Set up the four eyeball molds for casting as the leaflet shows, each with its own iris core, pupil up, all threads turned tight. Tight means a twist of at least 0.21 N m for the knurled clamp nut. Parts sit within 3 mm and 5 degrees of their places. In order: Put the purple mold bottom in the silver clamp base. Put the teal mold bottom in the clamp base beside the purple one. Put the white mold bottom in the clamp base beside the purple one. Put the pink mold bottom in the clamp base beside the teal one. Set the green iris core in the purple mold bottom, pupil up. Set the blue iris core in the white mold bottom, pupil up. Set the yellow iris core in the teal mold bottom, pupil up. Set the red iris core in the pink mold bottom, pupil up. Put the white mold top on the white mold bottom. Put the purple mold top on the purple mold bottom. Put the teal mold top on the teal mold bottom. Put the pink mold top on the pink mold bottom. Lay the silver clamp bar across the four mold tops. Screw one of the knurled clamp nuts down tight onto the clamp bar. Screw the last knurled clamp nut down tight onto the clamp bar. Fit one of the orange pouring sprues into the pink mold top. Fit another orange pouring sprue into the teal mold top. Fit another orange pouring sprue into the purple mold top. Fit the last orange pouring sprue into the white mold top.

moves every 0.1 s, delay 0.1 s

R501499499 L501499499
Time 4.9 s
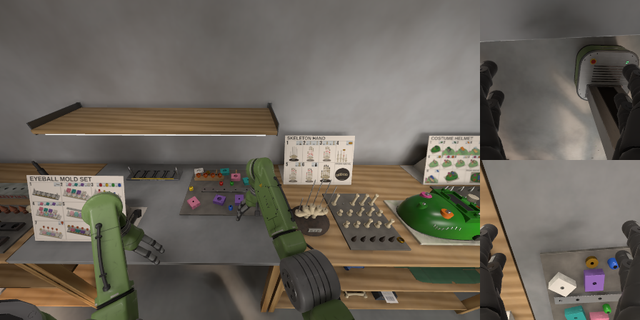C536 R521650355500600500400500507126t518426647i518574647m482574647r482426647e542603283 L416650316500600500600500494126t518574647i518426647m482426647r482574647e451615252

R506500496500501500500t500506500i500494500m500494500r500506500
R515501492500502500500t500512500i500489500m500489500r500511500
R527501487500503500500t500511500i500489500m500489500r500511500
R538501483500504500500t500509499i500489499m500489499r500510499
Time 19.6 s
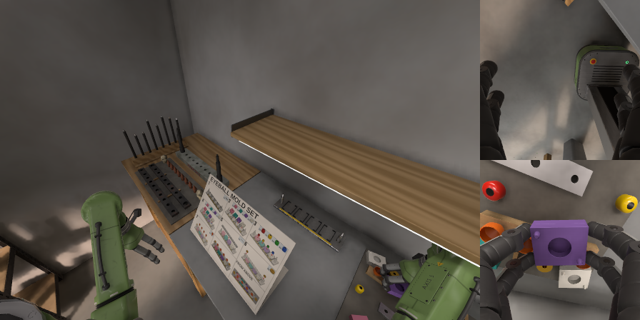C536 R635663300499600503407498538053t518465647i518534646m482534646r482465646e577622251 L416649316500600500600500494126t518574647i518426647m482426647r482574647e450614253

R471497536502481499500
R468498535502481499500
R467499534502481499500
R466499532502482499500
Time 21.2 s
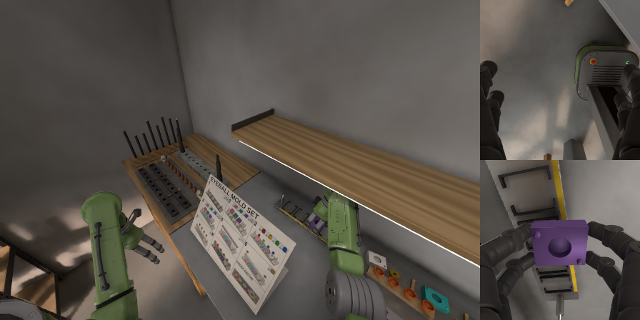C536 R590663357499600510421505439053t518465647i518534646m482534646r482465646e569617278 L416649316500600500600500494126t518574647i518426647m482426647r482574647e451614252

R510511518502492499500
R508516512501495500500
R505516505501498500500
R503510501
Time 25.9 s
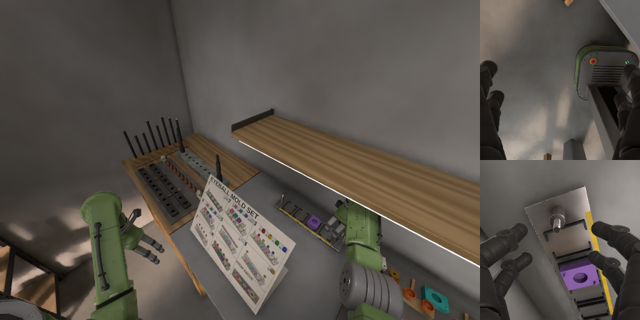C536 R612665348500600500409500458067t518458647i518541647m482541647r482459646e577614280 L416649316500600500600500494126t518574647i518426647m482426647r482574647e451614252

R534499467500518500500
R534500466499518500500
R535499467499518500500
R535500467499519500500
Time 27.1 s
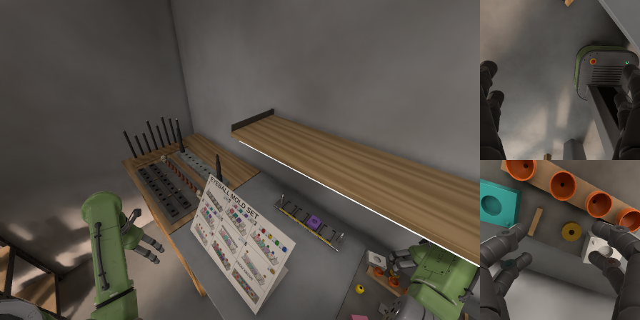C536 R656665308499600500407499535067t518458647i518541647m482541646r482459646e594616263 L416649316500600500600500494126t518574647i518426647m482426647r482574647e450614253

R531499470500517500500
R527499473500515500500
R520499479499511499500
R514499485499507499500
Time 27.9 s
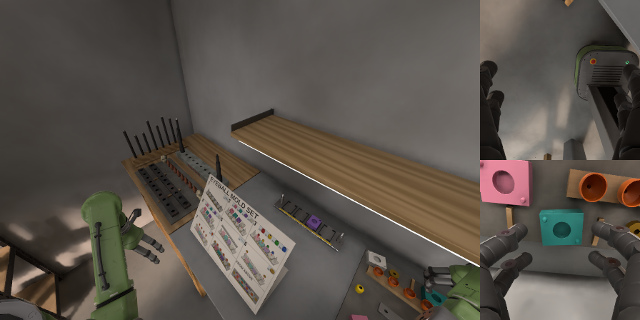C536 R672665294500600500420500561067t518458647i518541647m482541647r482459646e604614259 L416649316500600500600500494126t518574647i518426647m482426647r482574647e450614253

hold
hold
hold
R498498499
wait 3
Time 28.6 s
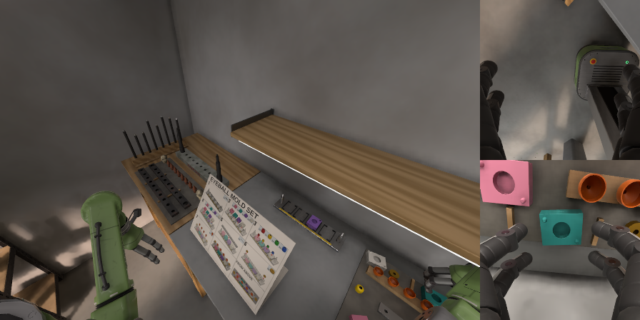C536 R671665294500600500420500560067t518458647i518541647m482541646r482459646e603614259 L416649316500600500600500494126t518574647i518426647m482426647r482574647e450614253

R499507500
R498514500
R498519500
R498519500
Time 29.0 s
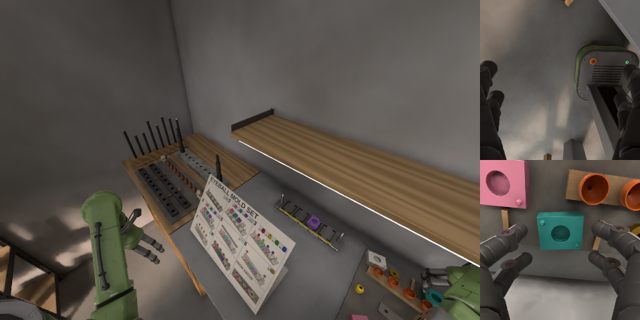C536 R671669294500600500420500560067t518458647i518541647m482541646r482459646e603616259 L416649316500600500600500494126t518574647i518426647m482426647r482574647e450614253

R499517499
R499513499
hold
R499501499
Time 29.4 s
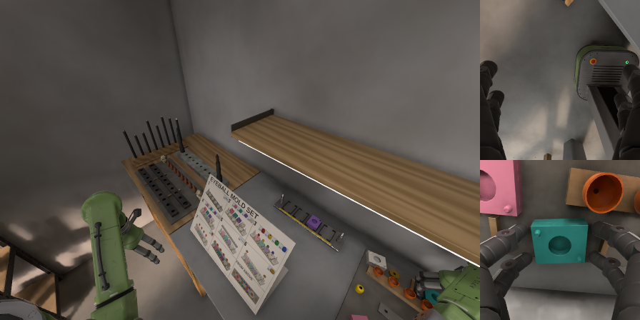C536 R671676294500600500420500560067t518458647i518541647m482541647r482459646e603619259 L416649316500600500600500494126t518574647i518426647m482426647r482574647e450614253

R499499499
Rt500503500i500497500m500497500r500503500
Rt500505500i500495500m500495500r500505500
Rt500505500
Rt500505500i500495500m500495500r500505500
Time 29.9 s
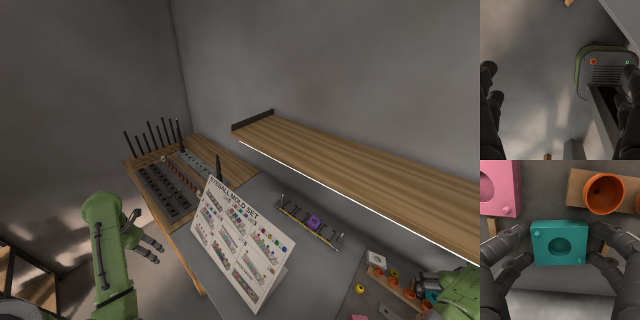C536 R671676294500600500420500560060t518462647i518538647m482538647r482462646e603619259 L416649316500600500600500494126t518574647i518426647m482426647r482574647e450614253

Rt500502500
Rt500510498i500486498m500486498r500515498
Rt500518496i500475494m500475494r500525494
Rt500520495i500472492m500472492r500528492
Rt500516496i500477494m500477494r500523494
Rt500513497i500481496m500481496r500519496
Rt500510498i500485497m500485497r500515497
Rt500509498i500487497m500487497r500513497
Rt500508499i500488498m500488498r500512498
R499499499i500489498m500489498r500511498
R499498499t500508499i500488498m500488498
R499493499
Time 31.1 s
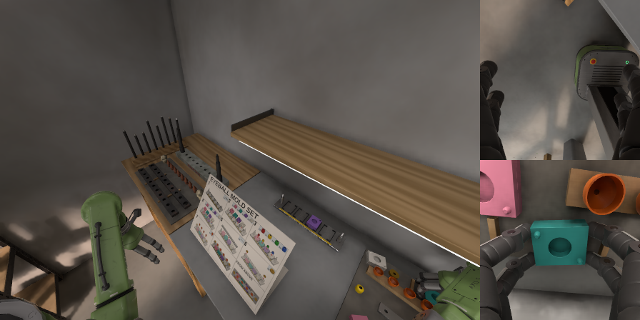C536 R671676294500600500420500560053t518465647i518535646m482535646r482465646e602619259 L416649316500600500600500494126t518574647i518426647m482426647r482574647e450614253

R499486499
R499479499
R499476499
R499479499
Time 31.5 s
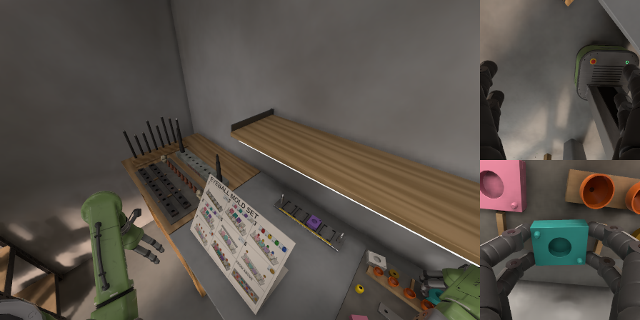C536 R671669294500600500420500560053t518465647i518534646m482534646r482465646e603617259 L416649316500600500600500494126t518574647i518426647m482426647r482574647e450614253

R499484499
R500491499
R499496500
hold
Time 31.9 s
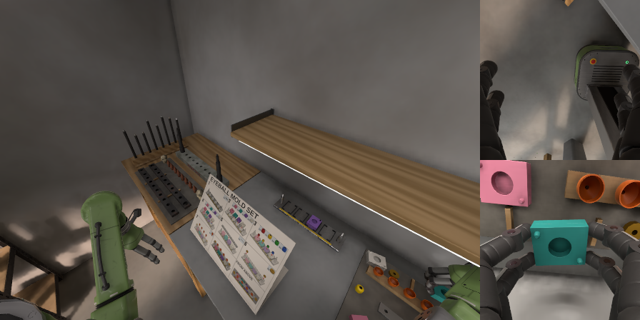C536 R671665294500600500420500560053t518465647i518534646m482534646r482465646e603615259 L416649316500600500600500494126t518574647i518426647m482426647r482574647e450614253

hold
R491498504500497500500
R480498510500493500500
R468498517501489500500
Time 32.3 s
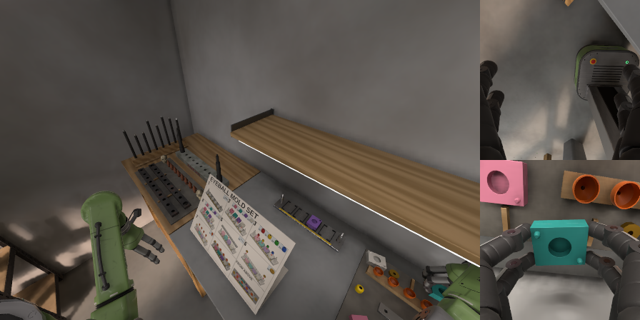C536 R669665295500600500419500558053t518465647i518534646m482534646r482465646e602615259 L416649316500600500600500494126t518574647i518426647m482426647r482574647e450614253

R459498523501486500500
R452499526502484500500
R450499527502483501500
R449499527501482501500
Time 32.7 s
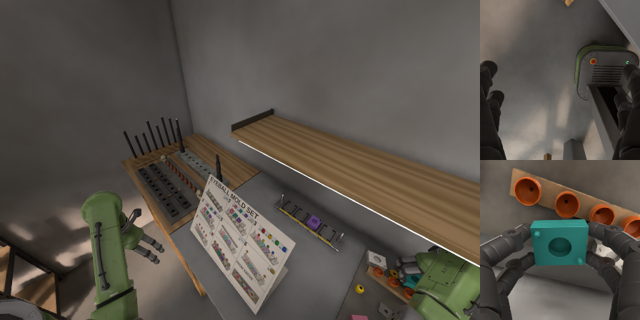C536 R649664306500600502407499537053t518465647i518534646m482534646r482465646e589619260 L416649316500600500600500494126t518574647i518426647m482426647r482574647e450614253

R449499528501482501500
R449499528502483500500e475502501
R450499528502483500500e477501501
R450499528502482500500e480502502
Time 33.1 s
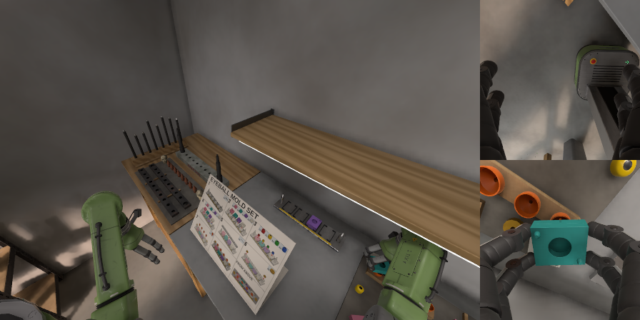C536 R631665317500600504401500516053t518465647i518534646m482534646r482465646e581621260 L416650316500600500600500494126t518574647i518426647m482426647r482574647e450615253

R451499528502482501500e483503504
R451498530502483500500e485502506
R452499530502483500500e486501508
R453499531502483500500e487501511
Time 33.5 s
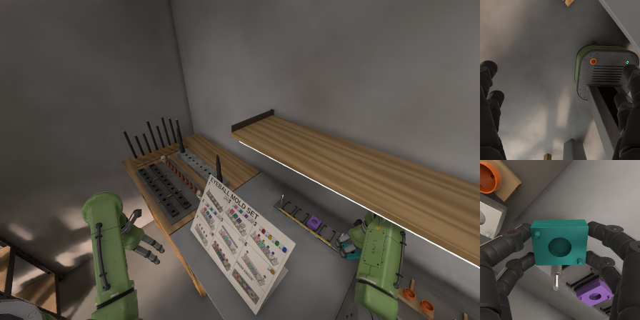C536 R610665329500600506400500491053t518465647i518534646m482534646r482465646e573622261 L416650316500600500600500494126t518574647i518426647m482426647r482574647e451615253

R454499533502482500500e489500515
R455499535502482500500e490498518
R457499536502483499500e490496521
R460499539502483499500
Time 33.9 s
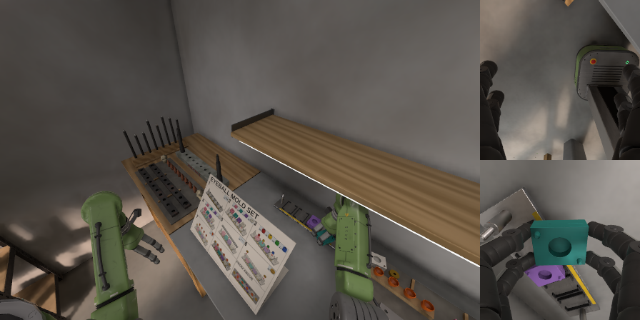C536 R589664345499600508407502463053t518465647i518534646m482534646r482465646e567621269 L416649316500600500600500494126t518574647i518426647m482426647r482574647e451614253

R466499541503484499500
R476498537503486500500
R485498532502489500500
R493498528502490500500
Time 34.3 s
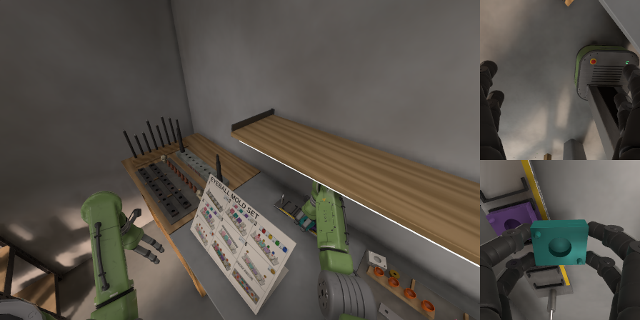C536 R578664359498600509416503446053t518465647i518534646m482534646r482465646e565618278 L417649316500600500600500494126t518574647i518426647m482426647r482574647e451614252

R499499525502491499500
R504499524502492499500
R508499523502493499500
R512501522502493499500
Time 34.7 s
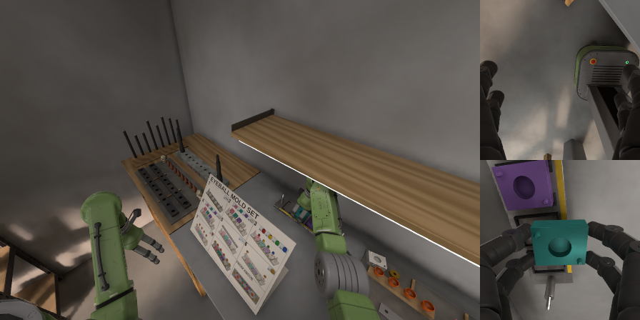C536 R577664370498599510423505436053t518465647i518534646m482534646r482465646e565614288 L416649315500600500600500494126t518574647i518426647m482426647r482574647e451614252

R513505519502493500500
R510511511502496500500
R506514503
R503510499
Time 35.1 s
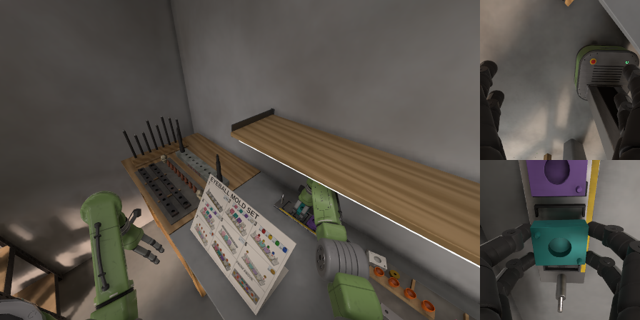C536 R580668377497599511429506430053t518465647i518534646m482534646r482465646e567611294 L416649315500600500600500494126t518574647i518426647m482426647r482574647e451614252

hold
hold
hold
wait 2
R501499498
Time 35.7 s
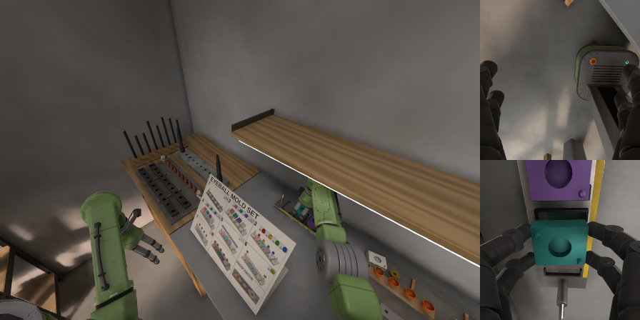C536 R581669377498599512429507430053t518465647i518534646m482534646r482465646e568612294 L416649315500600500600500494126t518574647i518426647m482426647r482574647e451614252

R502499498
hold
hold
hold
R499504499
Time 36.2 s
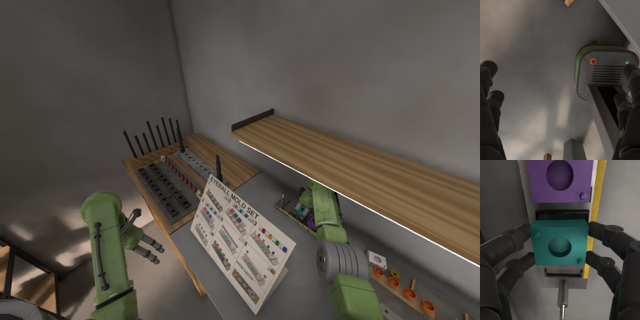C536 R582669377498599512429507430053t518465647i518534646m482534646r482465646e568612294 L416649315500600500600500494126t518574647i518426647m482426647r482574647e451614252

R499507499499500499500
R499507498
R500504497
R500502496
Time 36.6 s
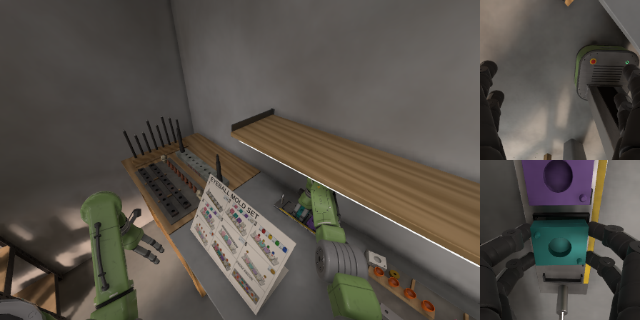C536 R581672377499599511429507430053t518465647i518534646m482534646r482465646e568613294 L416649315500600500600500494126t518574647i518426647m482426647r482574647e451614252

R500500496
R500500497498500500500
R500500499496500499500
R500501500495500499500
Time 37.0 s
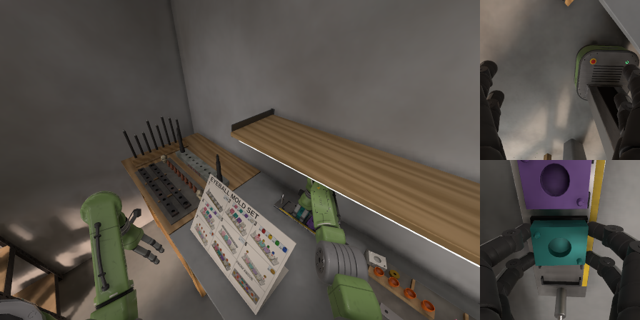C536 R582673376499600509429506430053t518465647i518534646m482534646r482465646e567613294 L416649315500600500600500494126t518574647i518426647m482426647r482574647e451614252

R500500500495500500500
R500500500495500500500
R500501500496500500500
R500502500
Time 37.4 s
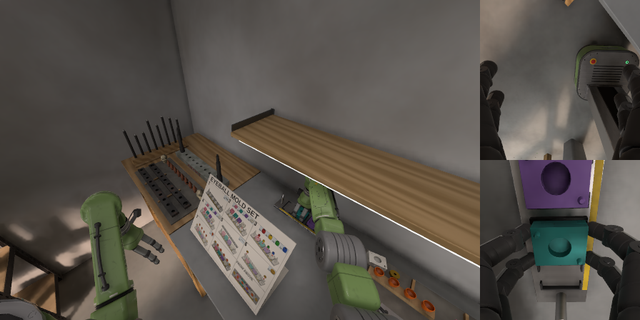C536 R581673376500600502429501430053t518465647i518534646m482534646r482465646e568609298 L416649315500600500600500494126t518574647i518426647m482426647r482574647e451614252

R500503500499500500500
hold
R500500500
hold
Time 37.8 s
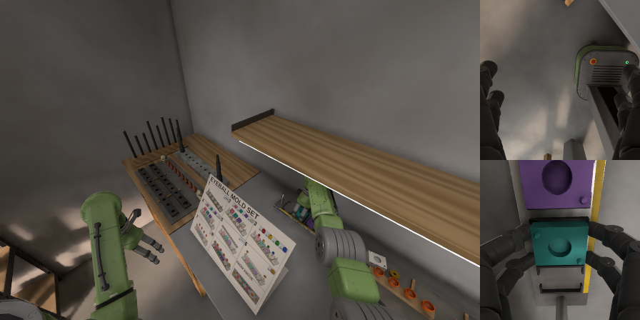C536 R581675377500600500429500430053t518465647i518534646m482534646r482465646e568607301 L416649315500600500600500494126t518574647i518426647m482426647r482574647e451614252

hold
Rt500506499i500491499m500491499r500509499
Rt500502500i500497500m500497500r500503500
Rt500499500i500501500m500501500r500499500
Rt500499500i500501500m500501500r500499500
Rt500498500i500502500m500502500r500498500
Rt500498500i500502500m500502500r500498500
Rt500497500i500503500m500503500r500497500
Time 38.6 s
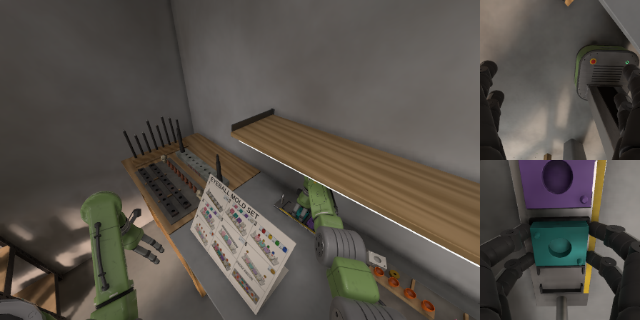C536 R581675377499600500429500430058t518463647i518537647m482537647r482463647e568607301 L416649315500600500600500494126t518574647i518426647m482426647r482574647e451614252

Rr500498500
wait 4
R500497499
R500489498
R501479498
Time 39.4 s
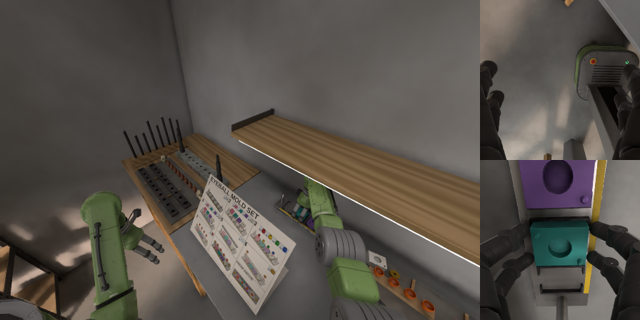C536 R581674377500600500429500430063t518461647i518539647m482539647r482461647e568607300 L416649315500600500600500494126t518574647i518426647m482426647r482574647e451614252

R505471495500503500500
R511468490500507500500t500498500i500502500m500502500r500497500
R520478482500512500500
R527490476499516500500i500502500m500502500r500498500
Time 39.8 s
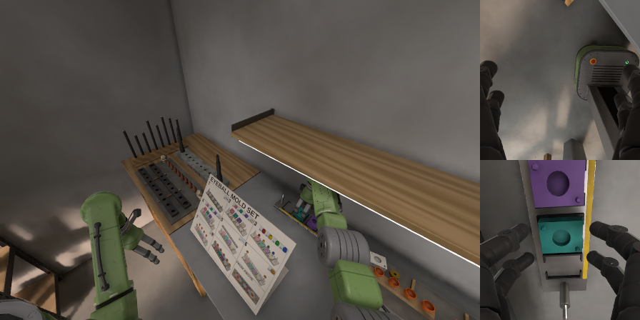C536 R585663375500600501424501435064t518460647i518540647m482540647r482460647e570605297 L416649315500600500600500494126t518574647i518426647m482426647r482574647e451614252

R531499473499518500500
R532500474499518500500
R532500474499519500500
R531499474499519500500e512504485
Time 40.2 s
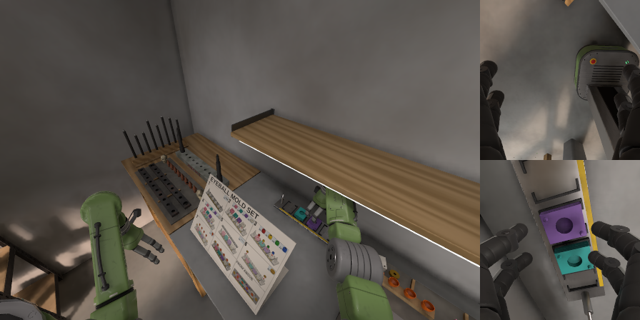C536 R597662364500600501410500456066t518459647i518541647m482541647r482459647e575609290 L416649315500600500600500494126t518574647i518426647m482426647r482574647e451614252

R530500474499518500500e511503485
R531500474500518500500e511504486
R531500474500518500500e512505487
R531499474499519500500e512504488
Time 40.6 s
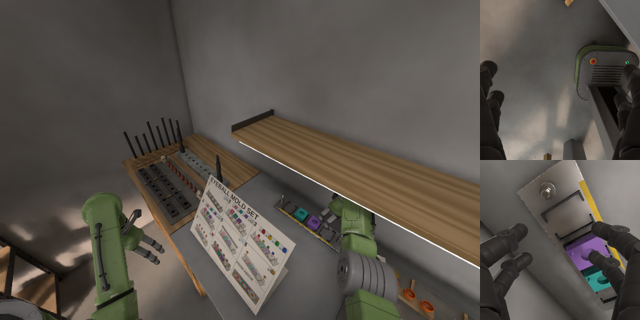C536 R609663355500600501402500478066t518459647i518541647m482541647r482459647e578612285 L416650315500600500600500494126t518574647i518426647m482426647r482574647e451615252

R531499474499518500500e512503489
R531500474499518500500e511503489
R531499474500518500500e512503489
R530499474500519500500e512502489
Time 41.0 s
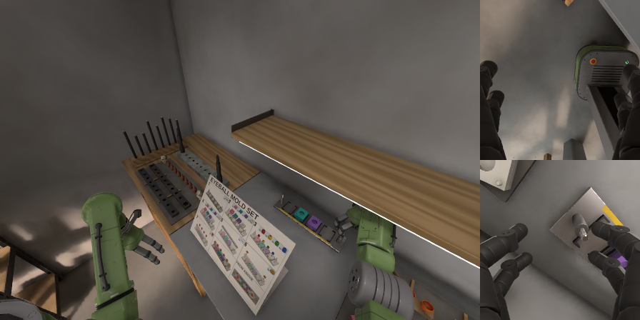C536 R624663344500600500400500508066t518459647i518541647m482541647r482459647e584614278 L416650316500600500600500494126t518574647i518426647m482426647r482574647e450615252

R530499474499519499500
R530500475499518499500
R529500476500516500500
R525501479500514500500
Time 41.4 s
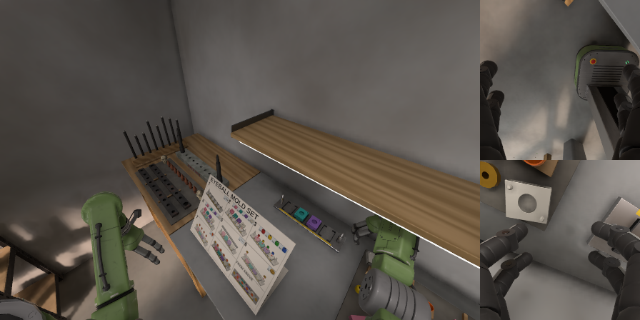C536 R635663335500600500405500531066t518459647i518541647m482541647r482459647e588614275 L416650316500600500600500494126t518574647i518426647m482426647r482574647e450615252

R517504485500511499500
R510507491500507499500
R503505495
R500501498
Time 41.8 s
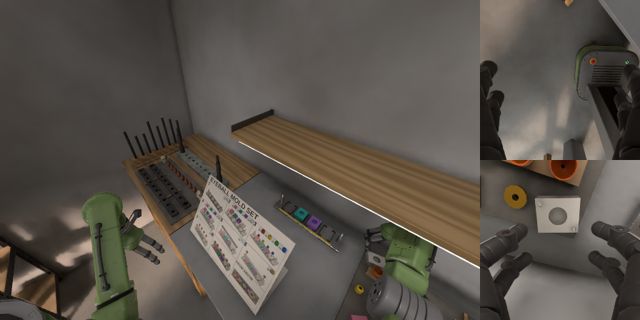C536 R643665329500600500411500546066t518459647i518541647m482541647r482459647e591616273 L416650316500600500600500494126t518574647i518426647m482426647r482574647e450615253

hold
hold
hold
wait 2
R499499499
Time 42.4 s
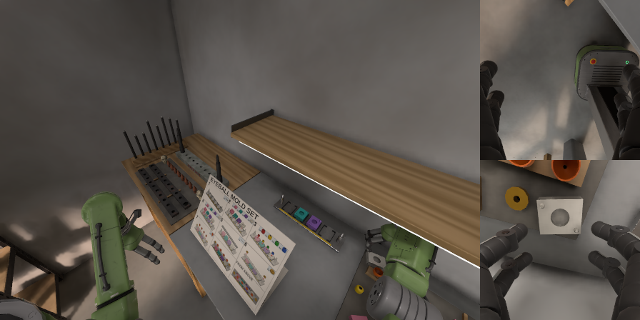C536 R643665328500600500412500547066t518459647i518541647m482541647r482459647e591616272 L416650316500600500600500494126t518574647i518426647m482426647r482574647e450615252

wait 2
R499508499
R499516499
R499521499500501500500
R499519499500501500500
